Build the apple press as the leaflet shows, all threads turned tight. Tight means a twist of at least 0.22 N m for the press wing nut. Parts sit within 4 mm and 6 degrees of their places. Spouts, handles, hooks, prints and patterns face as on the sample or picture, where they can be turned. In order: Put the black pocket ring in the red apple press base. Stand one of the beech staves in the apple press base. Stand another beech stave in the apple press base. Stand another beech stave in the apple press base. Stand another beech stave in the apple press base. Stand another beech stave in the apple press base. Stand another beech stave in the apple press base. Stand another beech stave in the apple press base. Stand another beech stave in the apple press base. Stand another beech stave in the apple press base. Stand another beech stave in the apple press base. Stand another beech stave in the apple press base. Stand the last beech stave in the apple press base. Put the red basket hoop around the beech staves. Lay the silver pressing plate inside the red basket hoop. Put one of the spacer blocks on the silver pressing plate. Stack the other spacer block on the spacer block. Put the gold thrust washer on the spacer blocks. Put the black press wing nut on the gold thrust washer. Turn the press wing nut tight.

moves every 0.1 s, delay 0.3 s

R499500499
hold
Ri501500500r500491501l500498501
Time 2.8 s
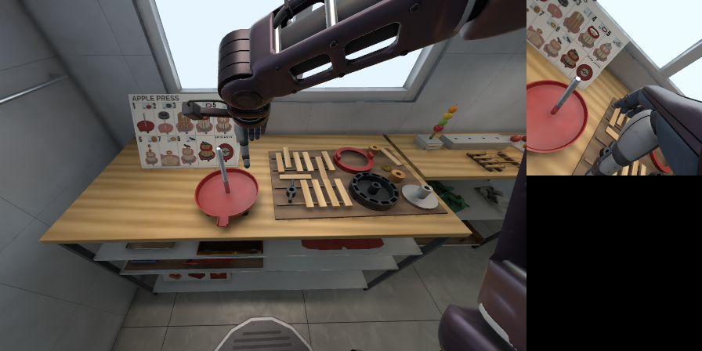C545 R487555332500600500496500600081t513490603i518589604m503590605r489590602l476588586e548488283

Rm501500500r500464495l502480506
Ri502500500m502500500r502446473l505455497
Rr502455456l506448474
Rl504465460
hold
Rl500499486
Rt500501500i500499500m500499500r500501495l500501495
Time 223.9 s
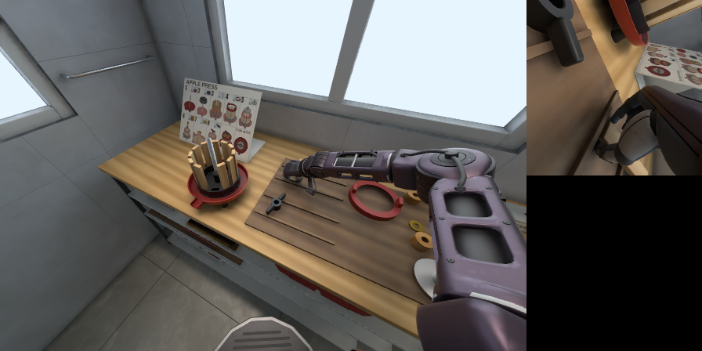C545 R526622374519590540410500544020t513517604i513562605m506536562r492534555l482533550e576550304

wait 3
Rt500505500i500494500
hold
Rt500505500i500494500
R500500499t500504500i500494500
Rt500502499i500497499
Rt501503499i501496499m500500498r500500499l500500499
R500495500r500500498l500500498
R500486500t501504499i501495499m500500498
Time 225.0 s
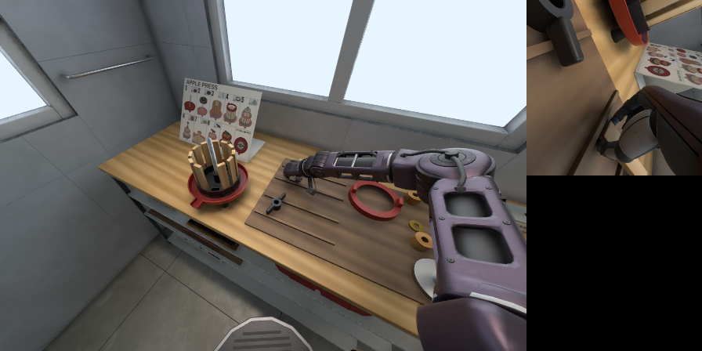C545 R526622374519590540410500544013t512521605i512557606m506536562r492534555l482533550e576550304

R500477502t500504500m500500498r500500498l500500498
R501472504
R503470507
R505469510
R506468514
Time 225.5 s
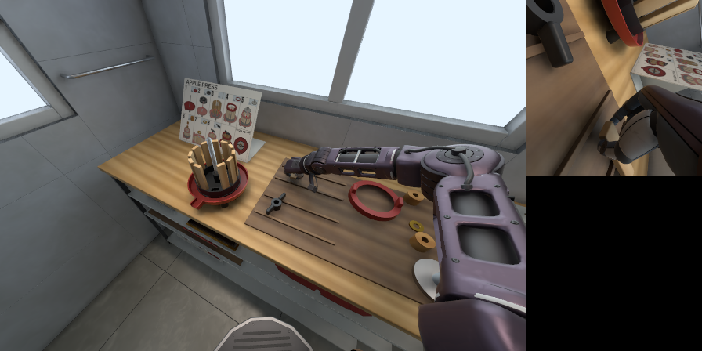C545 R526618375519590539410500544013t513521604i513556605m506536560r492534553l482533548e577547303

R508471517
R509474520
R510477522
R509476520
R507472515e492492504
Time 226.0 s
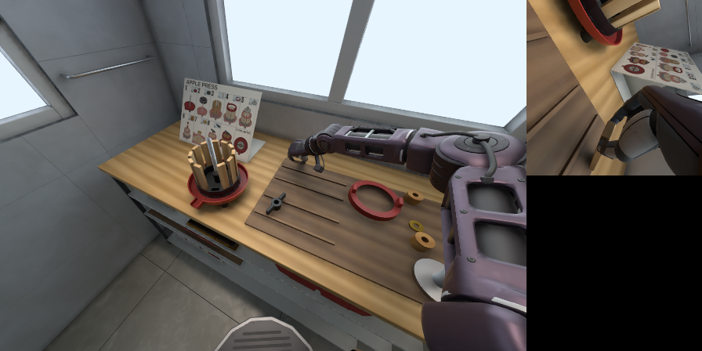C545 R529602381519590539410500544013t513521605i513556605m506536559r492534552l482533548e577542303

R503468508
R501464503
R499471500
R499485499
R499496499
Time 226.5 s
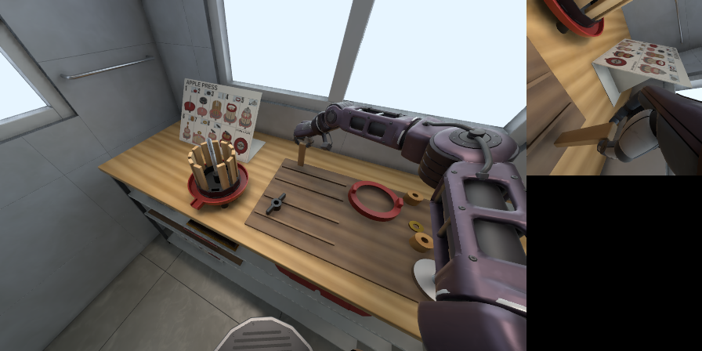C545 R534590390519590539410500544013t513521605i513556605m506536559r492534552l482533548e574540304

hold
hold
R489499485498497500500t500506499i500495499l500501499
R479498471497494500500m500500499r499501499
R472497460496492501500
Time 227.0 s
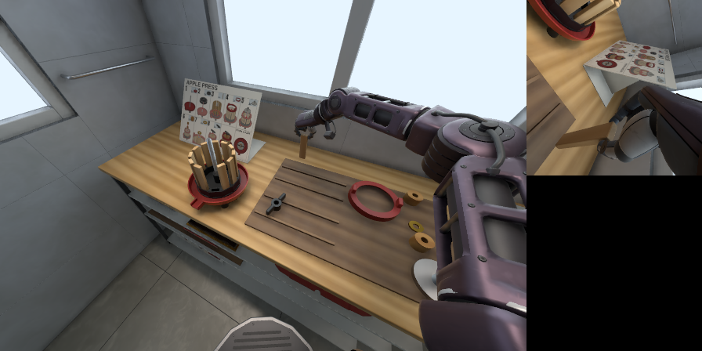C545 R534582390519590539410500544013t513521605i513556605m506536559r492534552l482533548e573537304

R469497457496492501500m500500498e510486490
R465498457496491501500t500507498i501493498r500500499l500500499
R461497459495491501500m500500498r500500498
R458496463495491501500t500508498i501492498l500500498
R456495467495491501500t501509498i502491498m500500498r500501498
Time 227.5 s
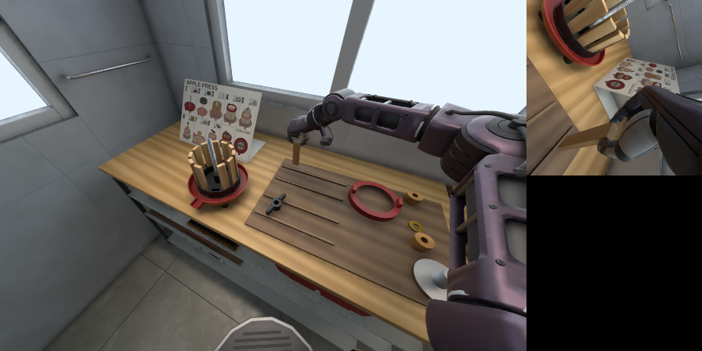C545 R524582377515592537406501535013t513521605i512556605m506536558r491535552l482534547e578533301

R453495470495490501500i501492498r500501498l500501498e482491508
R451494473495490501500t501506499i501495499m500501499r500501499e477491510
R450494476496491501500t500505499i500496499l501500500e474493511
R449494478496491501500m499500501r500500501l501499501e470496512
R449494480495491502500r500499502l501499502e467498513
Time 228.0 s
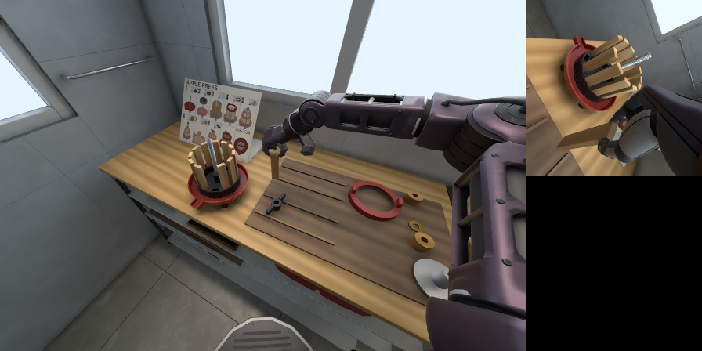C545 R503580358508595531402502520012t513522604i513556605m506536555r491535549l482534545e573528302

R449494481495491502500e465500512
R448493482496491501500e463501511
R448493483496491501500e461503510
R453495490497492501500e461506509
R460498498497494501500e464510507
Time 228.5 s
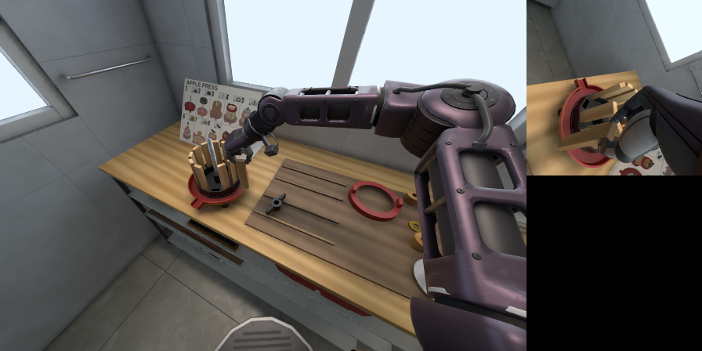C545 R477578348502597524400501504013t512521604i512556605m505537556r492535550l482534546e558526308

R475500511498496501500e472513506
R488502518
R498502515t500507499i501493499m500500501
Rr500500499l500500499
Rm500501500r500501499
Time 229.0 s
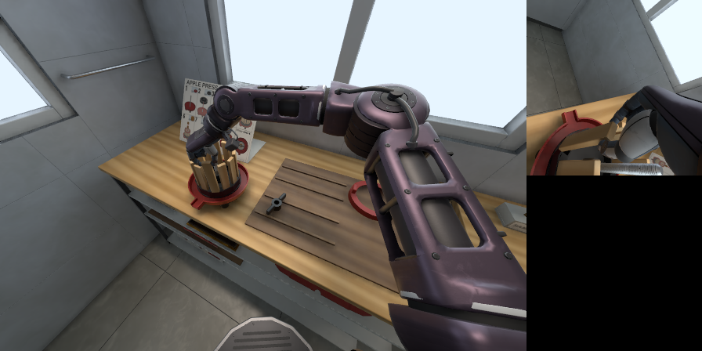C545 R456576345498598518400499491013t512521604i512556605m505537556r492535551l482534546e539529312

Rt501505499i501495499
hold
Rm500500501r500500501l500500501
R500501499499501502500
R501502499
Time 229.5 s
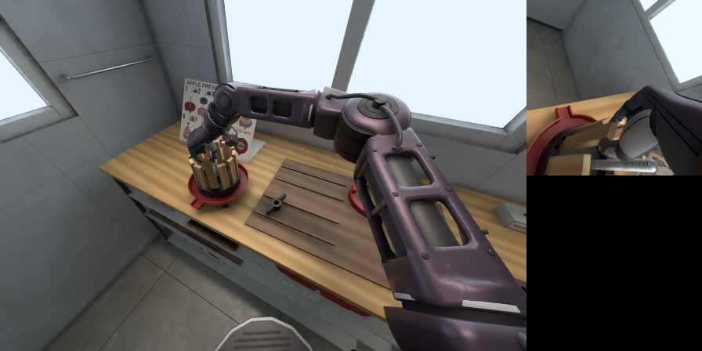C545 R455577349497598518400499491013t512522605i513556606m505537556r492535550l482534545e537532313

R501503499
R500503499
R499504499
R499505499
R499505499
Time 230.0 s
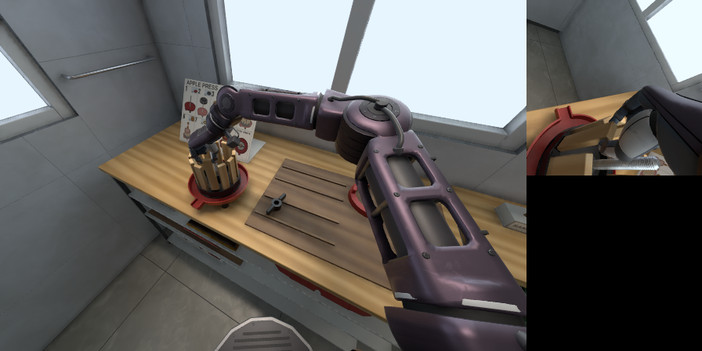C545 R456577349496598517400497492013t513522605i513557606m505537557r492535551l482534546e538533313

R499505498
R499505498
R499505499
R499505499
R499505499
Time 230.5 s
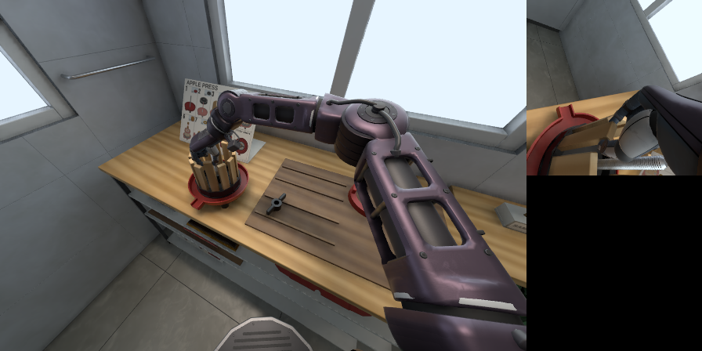C545 R456580349496598517400497492013t513522605i513557606m505537557r492535551l482534546e538534313

R500505498
R500504499
hold
R499500499
hold
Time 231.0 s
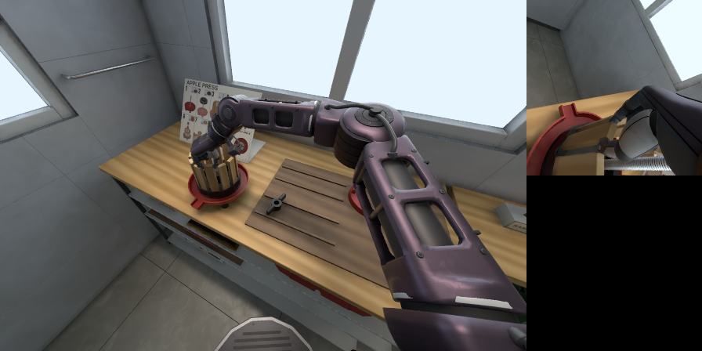C545 R456583349496598517400497492013t513522605i513557606m505537557r492535551l482534546e538536313

hold
R499498499t500504499i500496499
Rt500501500i500499500
R499498499t500499500i500501500
R499498499t500497500i500503500
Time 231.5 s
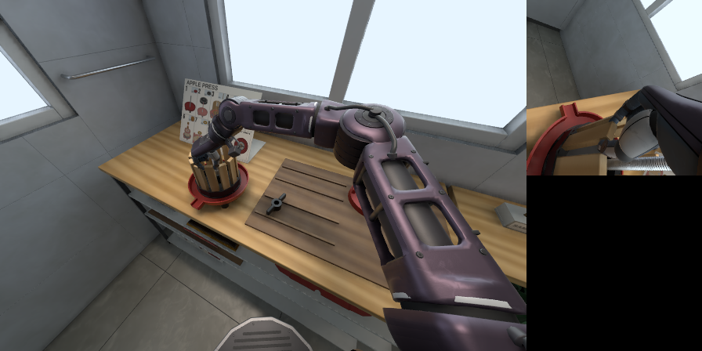C545 R456584349496598518400497492013t513522605i513557606m505537557r492535551l482534546e538536313

Rt500497500i500503500
Rt500497500
R500499498
Rt500499500
hold
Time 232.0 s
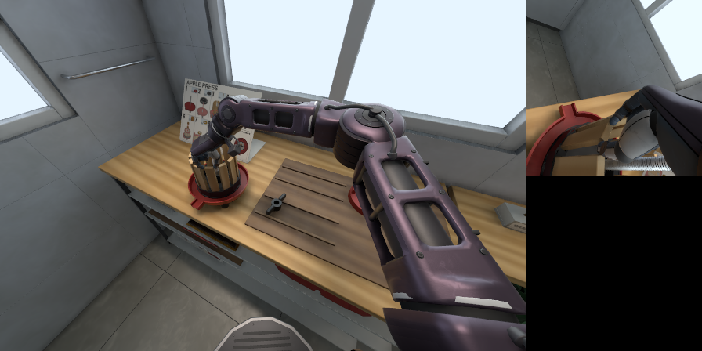C545 R456583349496598518400497492017t513519605i513559606m505537557r492535551l482534546e538536313

hold
hold
hold
hold
R499491496
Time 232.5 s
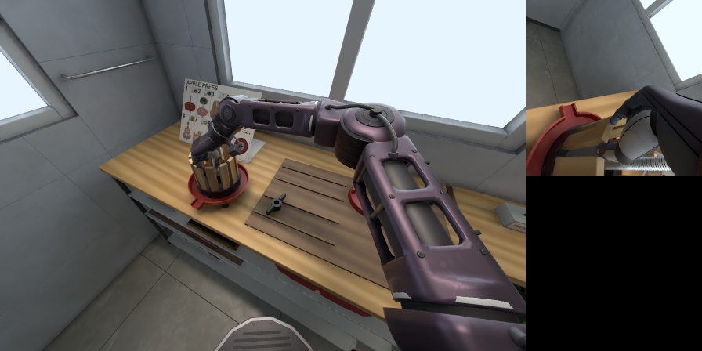C545 R456583349496598518400497492019t513518605i513560606m505537557r492535551l482534546e538536313

R500481493e502486497
R500472492m500500502r500500502l500500501e503481495
R500471494t500501500m500499504r500499503l500499502e501482495
R499481496r500498503l500499503e500490497
R499492498r500499503l501499502
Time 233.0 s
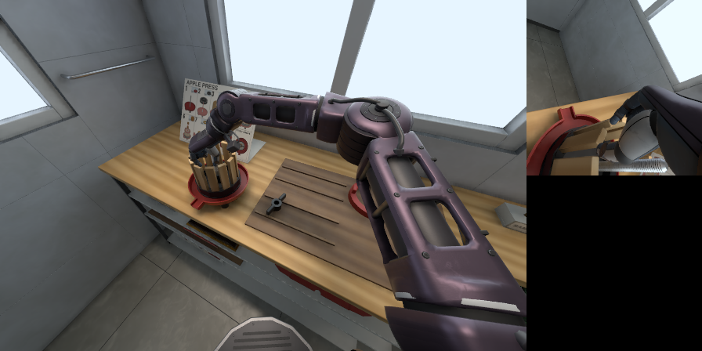C545 R456578347496598518400497492019t512518605i513560606m505537557r492535551l482534546e539533313

Rm500500502
Rl501500501
Rr500500501
hold
Rl500500501
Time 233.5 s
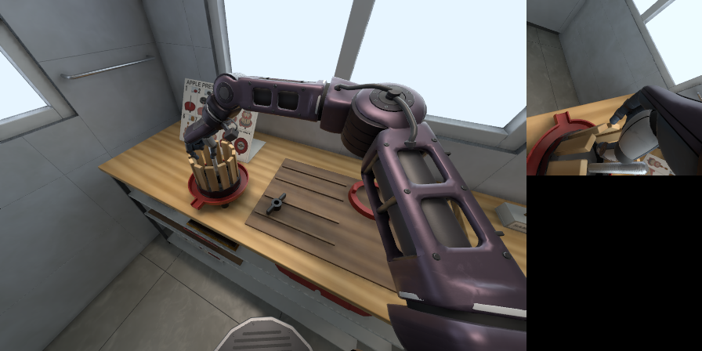C545 R456571346496598517400497492017t513519605i513561606m505536561r492534555l482532549e539528312

hold
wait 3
B499498500
B494490500
B487477500
B479465500
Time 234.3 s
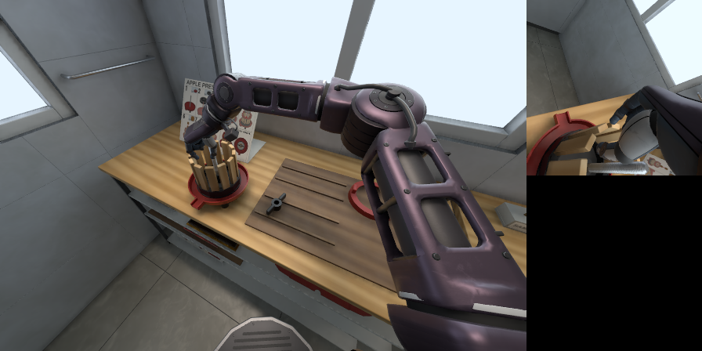C545 R456571346496598517400497492017t513519605i513561606m505536562r492534556l482532550e539528312

B474455500
B470449500
B469446501
B470448501
B473453500
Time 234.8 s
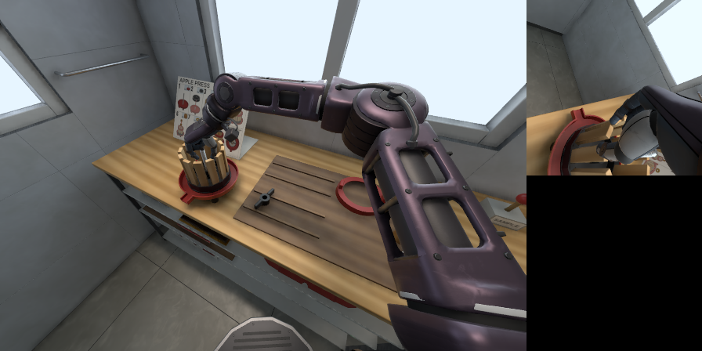C545 R456571346496598518400497492017t513519605i513561606m505536562r492534556l482532550e540528311

B477461500
B483472500
B491484500
hold
hold
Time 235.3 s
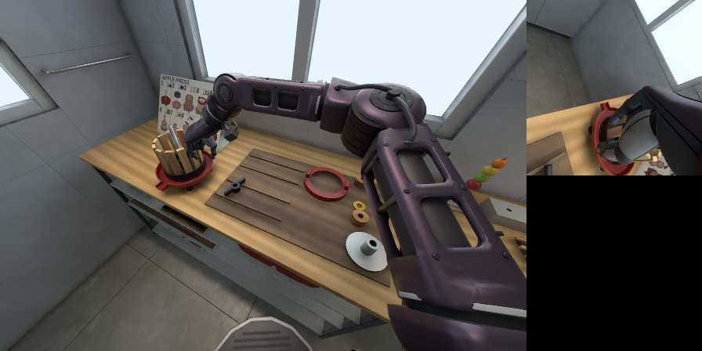C545 R456571346495598518400497492017t513519605i513561606m505536562r492534556l482532550e538528312

hold
hold
hold
hold
hold
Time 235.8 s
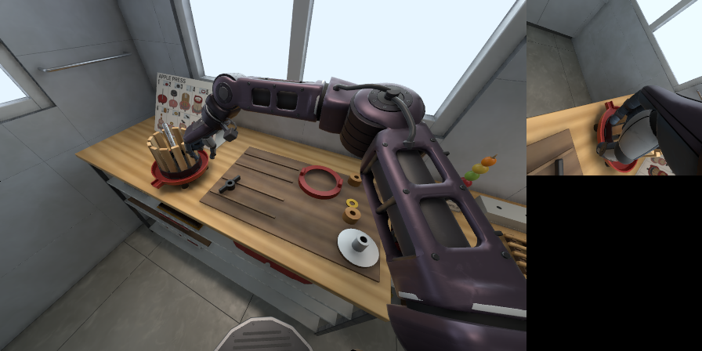C545 R456571346496598517400497492017t513519605i513561606m505536562r492534556l482532550e539528311

hold
hold
hold
R516505501500502501500t500496500i500504500
R533510504499504503500
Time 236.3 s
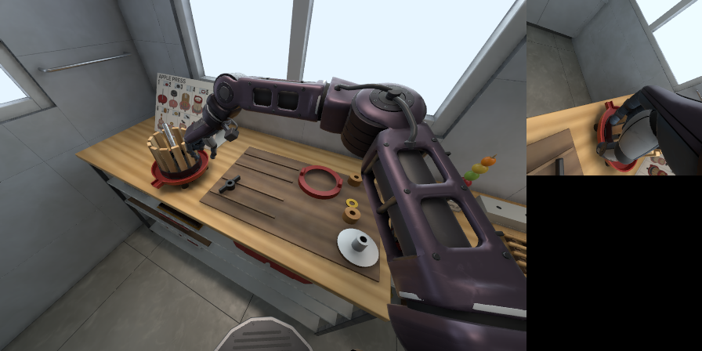C545 R456571346496598518400497492017t513519605i513561606m505536562r492534556l482532550e539528312

R548514507499506505500
R552516507498507505500e549512493
R553517507498507505500e549512489
R551516506498506505500
R551516506499506504500
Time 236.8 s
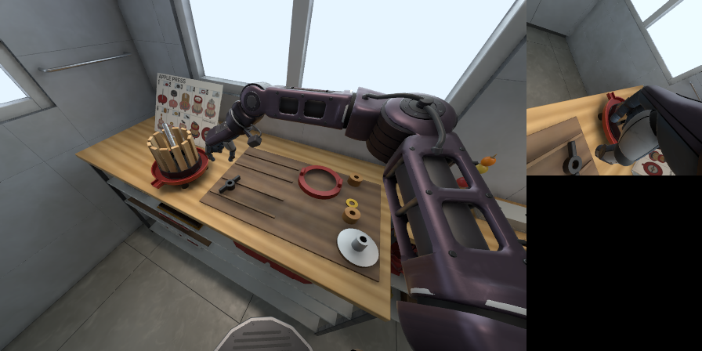C545 R470576348492598517400492498023t512515605i513564606m505536562r492534556l482532550e551531311

R552516507499507504500
R553517507498507504500e538519481
R552517507498506505500e535517479
R551517507498506505500
R551516507499507504500
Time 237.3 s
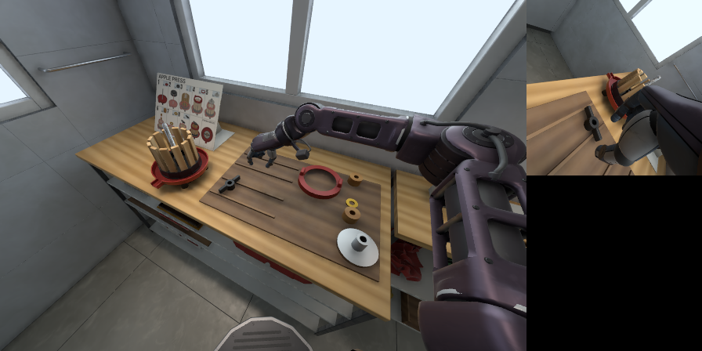C545 R497584352486598516402484510023t512515605i513564606m505536562r492534556l482532550e574539304

R552516507499507504500
R552516507499507505500
R552517507498506505500e518514481
R552517508498506505500
R552516508498507504500
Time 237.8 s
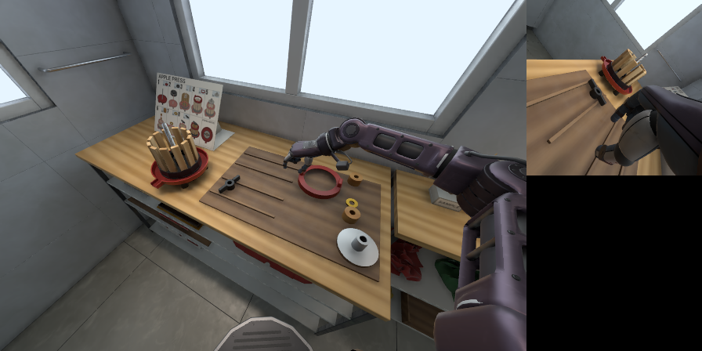C545 R523592356479597515405476522023t512515605i513564606m505536562r492534556l482532550e590549293

R552516507499507504500
R552516507499507504500
R551516507499507505500
R546515506499506504500
R540513505499505503500
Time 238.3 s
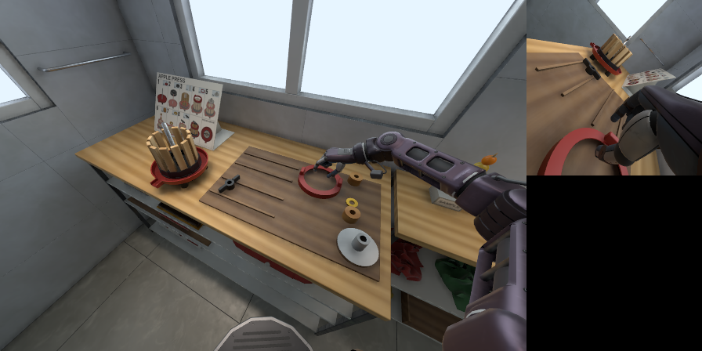C545 R550601361472595515411468533023t512515605i513564606m505536562r492534556l482532550e597556285

R524507503499503502500
R508502501
hold
hold
hold
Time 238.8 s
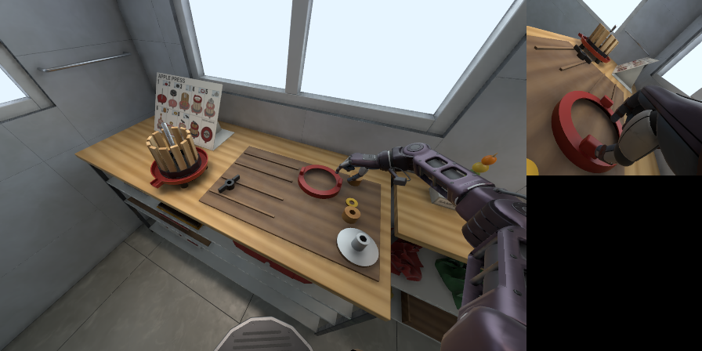C545 R569607363467593516416463541023t512515605i513564606m505536562r492534556l482532550e596562285

R500509500
R500518500e493514503
R499521500e492517503
R499518499
R499515499
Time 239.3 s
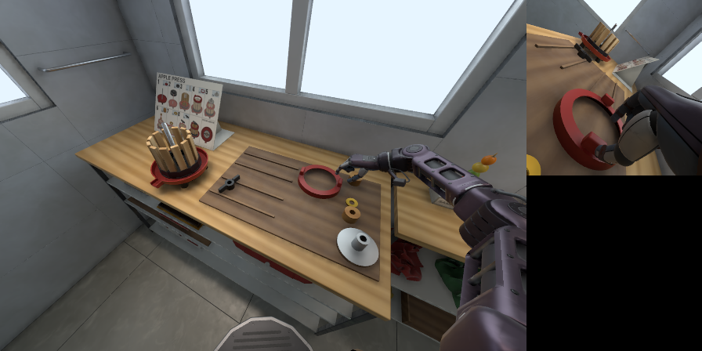C545 R569609364467593516416464541023t512515605i513564606m505536562r492534556l482532550e596563286

R500513499
R499508500
hold
R499499499
hold
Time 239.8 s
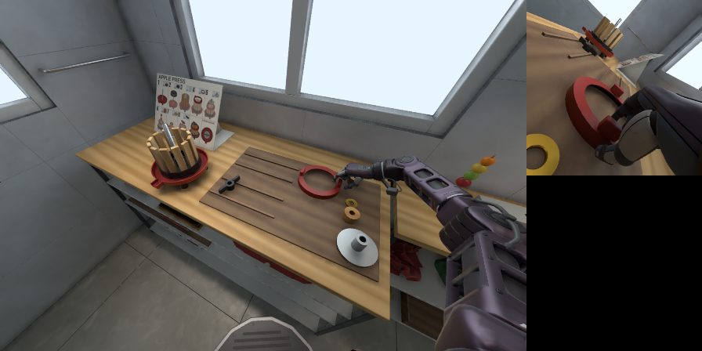C545 R569619364467593516416464541023t512515605i513564606m505536562r492534556l482532550e592570287

hold
hold
Rt500507500i500493500
hold
Ri500493500
Rt500506500i500492500
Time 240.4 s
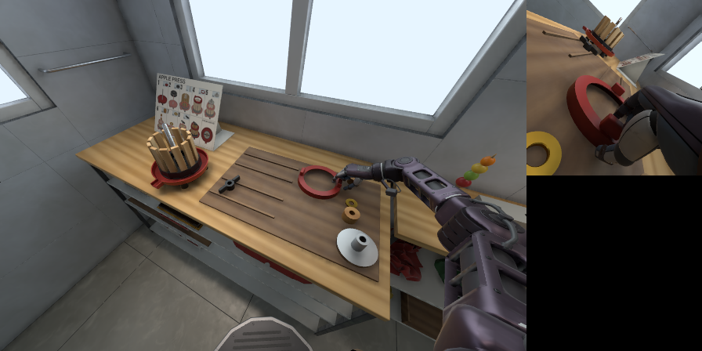C545 R569619364467593516416464541023t512515605i513564606m505536562r492534556l482532550e592570287

Rt500505500i500493500
Rt500505500i500492500
Rt500501499i500495499
Rt500508498i501490497r500500499l500500499
Rt502515495i503485494m500500498r500500497l500500498
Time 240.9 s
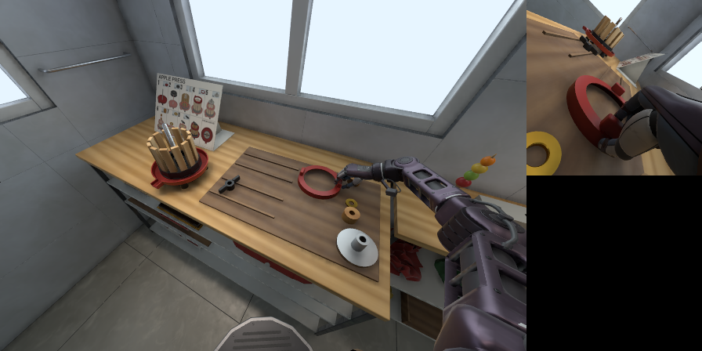C545 R569619364467593516416464541009t513524605i513554606m505536562r492534556l482532550e592570287

Rt502520493i503482492m500500497l501500498
Rt502520493i503483493l501500498
Rm500500497r500500498l501501498
Rt502518494i503482493m500500497r500500498
Rr500500498l500500498
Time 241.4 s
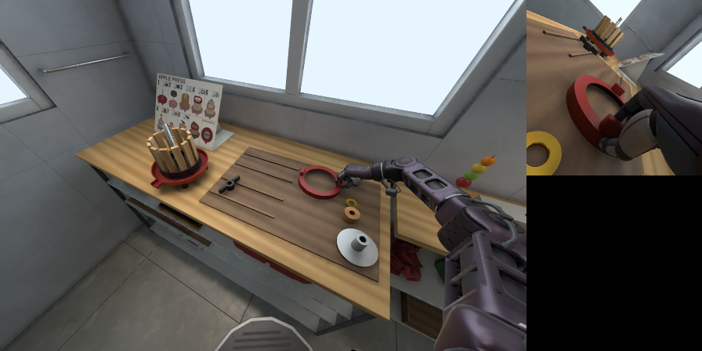C545 R569619364468593516416464541006t512525604i513551605m505536560r492534553l482532548e592570287

hold
Rm500500497r500500498l500500498
R499493499
R499483499
R499474499m500501498r500501498l500501499
R499470498
R500475498
R499486499
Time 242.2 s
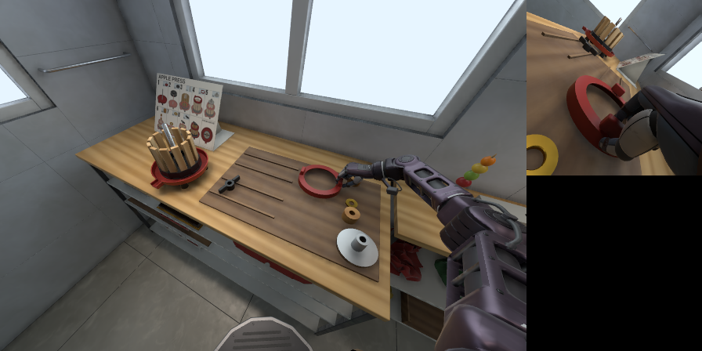C545 R569617364468593516416464541006t512525604i513551605m505537554r492534550l482533545e593569286

Rt502519494r499501499l500501499
hold
hold
B500501500
B502506497
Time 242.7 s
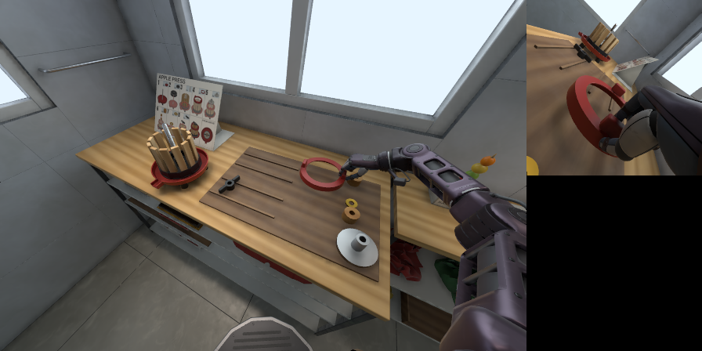C545 R569608364468593516416464541007t512525604i513551605m505538553r492535548l482535543e595565285

B507516491
B512528484
B517539478
B521547473
B524554469
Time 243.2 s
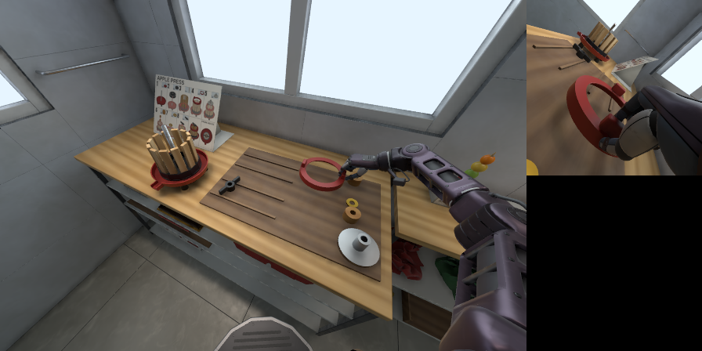C545 R568608364467593516416464541007t512525604i513551605m505538553r491535547l482535543e595565286

B526559466
B527562465
B527560465
B526558467
B523553469
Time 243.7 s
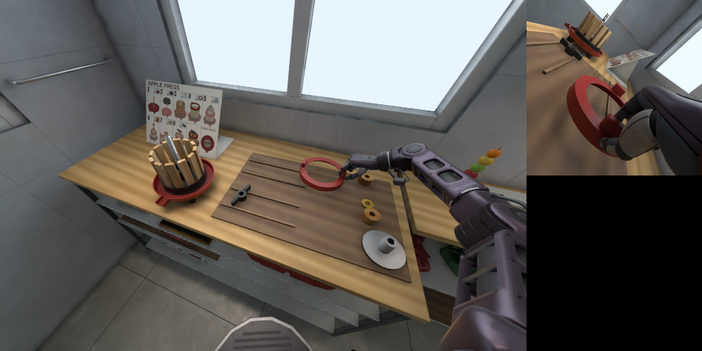C545 R569608364468593516416464541007t512525604i513551605m505538553r491535547l482535543e597565285

B520545474
B516537478
B511527485
B506515492
hold
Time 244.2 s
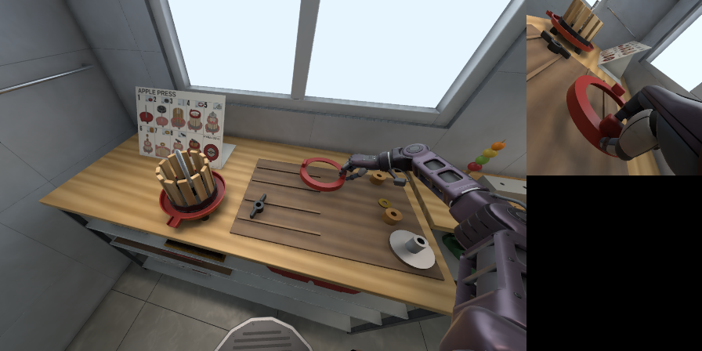C545 R570608364468593516416464541007t512525604i513551605m505538553r491535547l482535543e597565285

hold
hold
hold
hold
hold
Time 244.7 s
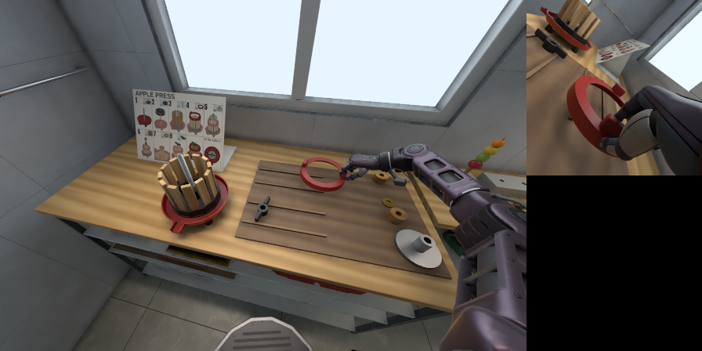C545 R569608364468593516416464541007t512525604i513551605m505538553r491535547l482535543e595565285

hold
hold
R484491497500499500500
R468482496500498500500
R456475494500497500500
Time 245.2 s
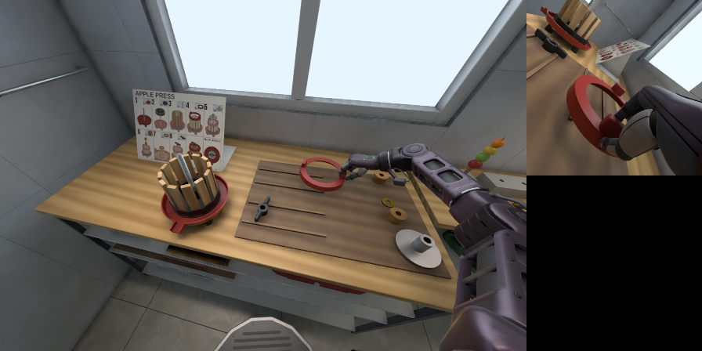C545 R569608364468593516416464541007t512525604i513551605m505538553r491535547l482535543e595565285

R453474494500497500500
R451474493500497500500
R452473494501497500500e498487506
R451473494501497500500
R451473494500497500500
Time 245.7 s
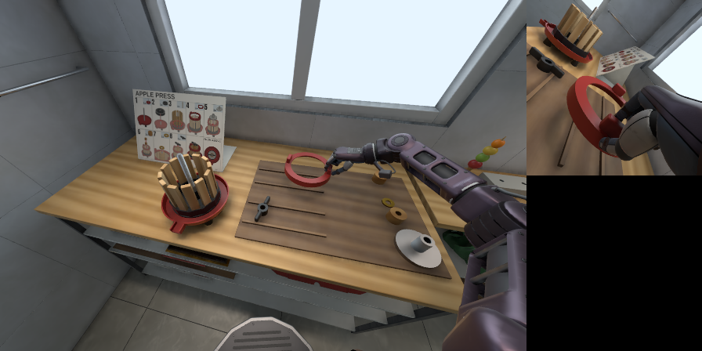C545 R552599362468594514414465538007t512525604i513551605m505538553r491535547l482535543e597562284

R451473493500497500500
R451473493500497500500
R451473494500497500500e485483517
R451473494500497500500e482481519
R451473494500497500500e480482518
